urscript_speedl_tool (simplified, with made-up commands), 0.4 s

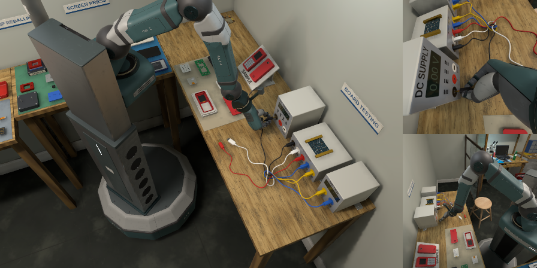R 246 1062 791, 69 56 45, 3 60 -80, 2, tips 13 34 125, 16 55 127, 6 45 62. Base. Camera 1908, -2 83 56, 100 2 0

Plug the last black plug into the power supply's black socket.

speedl(in_tool([0.006, -0.003, 0.010, 0.01, -0.01, -0.01]), a=5)
rq_move(255)
set_thumb([0.000, 0.000, 0.000])
set_index([0.000, 0.000, 0.000])
set_middle([0.000, 0.000, 0.000])
set_base([0.000, 0.000, 0.000])
